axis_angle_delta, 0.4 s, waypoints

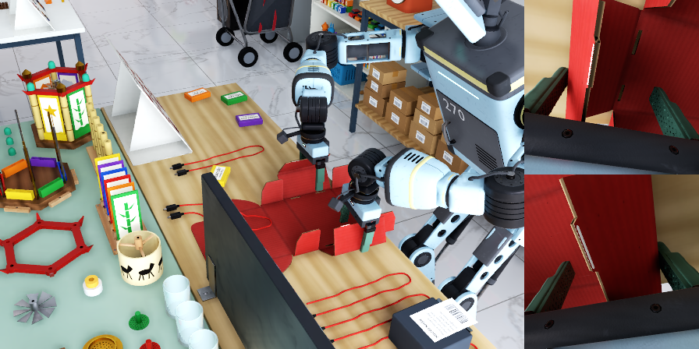R 514 -106 55, 0 9 -100, -1 -100 -9, 96. L 513 148 53, 1 -9 -100, 1 -100 9, 98. Base. Camera 1136 1113 987, -30 -77 -56, -94 35 1

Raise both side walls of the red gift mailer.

right position: -1.0 3.2 1.9; rotation: 0.99 -0.13 0.04 0.8; gripper: 10.9
left position: -1.0 -1.7 2.0; rotation: -0.95 0.30 -0.04 0.7; gripper: 11.0
base: 0.0 0.0 0.0
